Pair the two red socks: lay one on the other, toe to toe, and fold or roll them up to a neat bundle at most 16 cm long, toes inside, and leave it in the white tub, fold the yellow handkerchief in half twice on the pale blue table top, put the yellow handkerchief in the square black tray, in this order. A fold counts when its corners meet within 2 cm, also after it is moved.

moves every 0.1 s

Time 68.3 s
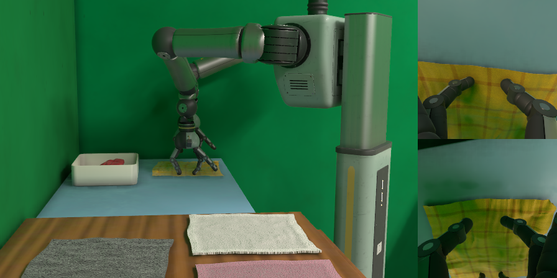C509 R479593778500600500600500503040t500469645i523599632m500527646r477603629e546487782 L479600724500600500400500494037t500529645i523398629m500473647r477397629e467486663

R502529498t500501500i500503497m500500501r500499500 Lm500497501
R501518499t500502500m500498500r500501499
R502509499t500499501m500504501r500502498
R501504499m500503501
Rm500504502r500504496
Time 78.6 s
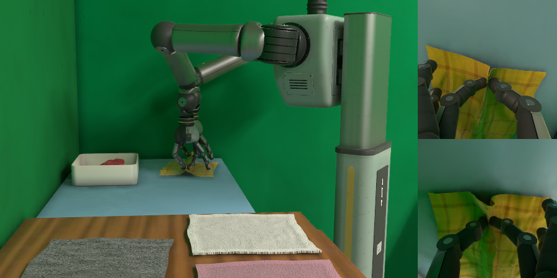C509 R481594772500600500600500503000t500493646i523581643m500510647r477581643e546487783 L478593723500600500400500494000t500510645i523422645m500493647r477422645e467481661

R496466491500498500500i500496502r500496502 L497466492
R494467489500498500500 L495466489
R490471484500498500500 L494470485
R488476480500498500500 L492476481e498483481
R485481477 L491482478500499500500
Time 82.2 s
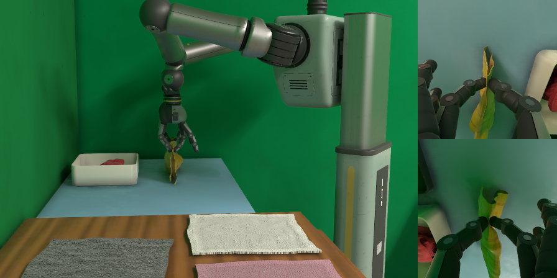C509 R463575743500600500599500510000t500493646i523577645m500510647r477577645e532479759 L468574695500600500400500490000t500510645i523422645m500493647r477422645e463467630

R502499497
hold
R502499501
hold
hold
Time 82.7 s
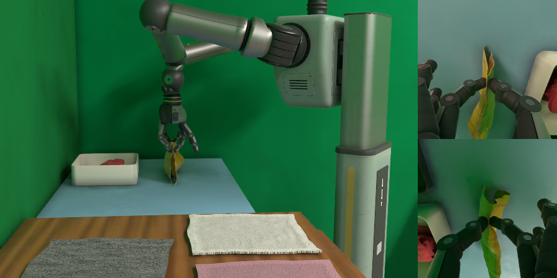C509 R463575743500600500600500510000t500493646i523577645m500510647r477577645e532479759 L468574695500600500400500490000t500510645i523422645m500493647r477422645e463467630

hold
L501499500
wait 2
R505500500 L505500500
R509501501 L509501501
R516503502 L516503502
R523505503 L523505503
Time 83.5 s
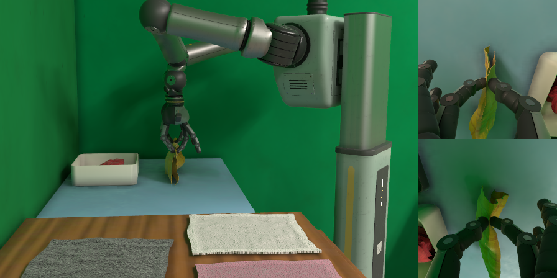C509 R466576743500600500600500510000t500493646i523577645m500510647r477577645e534479763 L471575695500600500400500490000t500510645i523422645m500493647r477422645e463468631

R528507502 L528507503
R531508503 L530508503
R532510503 L532510503
R532511503 L532511503
R532514503 L532514503
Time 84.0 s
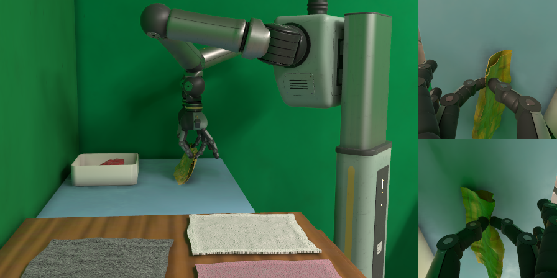C509 R482581745500600500599500510000t500493646i523577645m500510647r477577645e542480777 L487580697500600499400500490000t500510645i523422645m500493647r477422645e462472638

R531516503e513506518 L531515503e502510523
R530519503e512507516 L529518502
R527519502 L526520502
R524521502 L524522502
R521521502 L521521502
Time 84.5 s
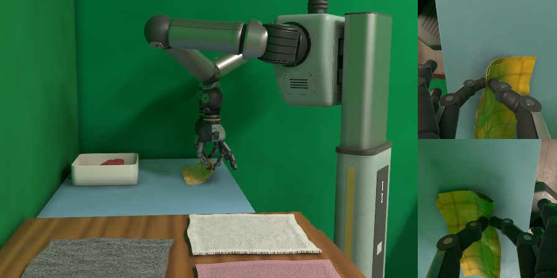C509 R498592746500600500599500510000t500493646i523577645m500510647r477577645e549485786 L502591699500600499400500490000t500510645i523422645m500493647r477422645e463480650

R518519501 L518519501
R515517500 L515517501
R510512501 L510512500
R507508501 L506507500
hold
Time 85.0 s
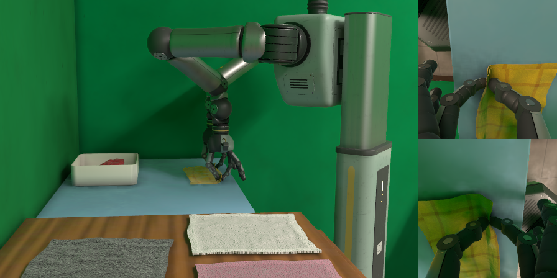C509 R504600747500600500599500510000t500493646i523577645m500510647r477577645e552490789 L509599699500600500400500490000t500510645i523422645m500493647r477422645e465487656

hold
R501500499 L501500499
hold
L501499500i500499500
Lt500491495i500493497m500515492r500493497
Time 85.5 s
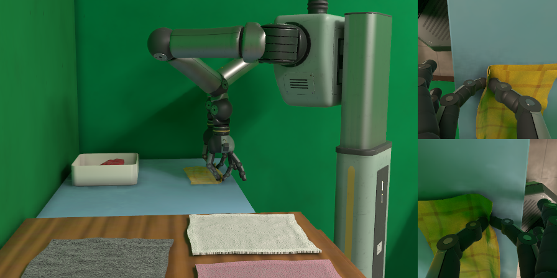C509 R504600747500600500599500510000t500493646i523577645m500510647r477577645e552490789 L509600699500600500400500490000t500510645i523422645m500493647r477422645e465487656

L500498500t500507499i500483491m500495498r500484491
Lt500517500i500482489m500482500r500481489
L501498499t500519500i500483488m500478500
L501496499i500491492m500483501r500489491
L501493500t500507500i500494495m500493500r500493494
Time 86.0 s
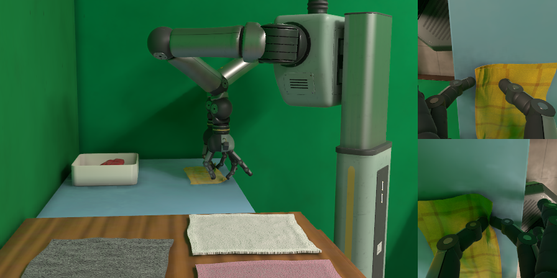C509 R504600747500600500599500510000t500493646i523577645m500510647r477577645e552490789 L509598699500600500400500490036t500527645i523400631m500474646r477401632e465487656

L499489501500501500500
L496484502500504500500
L487481506500510500500
L477481511500517500500e500479493
L467483517500525500500e501477494
